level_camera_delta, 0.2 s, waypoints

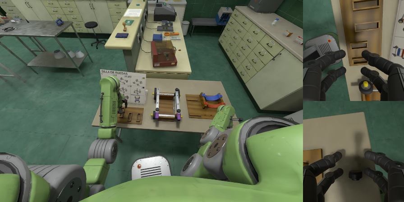R 605 788 280, 52 85 -10, -18 0 -98, 41, tips 18 -28 146, 18 28 147, -18 29 147, -18 -29 147. L -207 626 351, 0 100 0, 20 0 98, 29, tips 19 22 147, 18 -23 147, -18 -22 146, -18 23 147. Base. Head -8 56. Camera 814, 0 83 56, 100 0 0

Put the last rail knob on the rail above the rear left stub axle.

R503501500503500518501t500500500i500500500m500500500r500500500 L500500500500500500501t500500500i500500500m500500500r500500500 B500500500 E500500
